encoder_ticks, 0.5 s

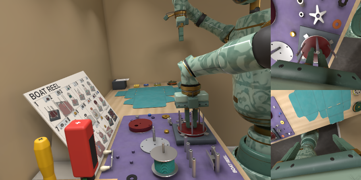R joints 143 52 -96 112 -104 133 -166, 391 -237 371, 0 0 -100, 0 -100 0, 110. L joints 99 64 -105 129 106 -92 9, 389 267 56, 0 0 -100, -99 -11 0, 14. Torso joints 268. Base. Camera 446 907 358, 21 -95 -24, -98 -19 -10
3672,2643,956,3322,861,3564,159,110,3173,2780,849,3510,3254,1000,2151,14,268,0,0,2048

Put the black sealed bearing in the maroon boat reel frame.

3672,2642,955,3321,860,3564,158,110,3163,2776,848,3504,3243,1008,2145,8,267,0,0,2048
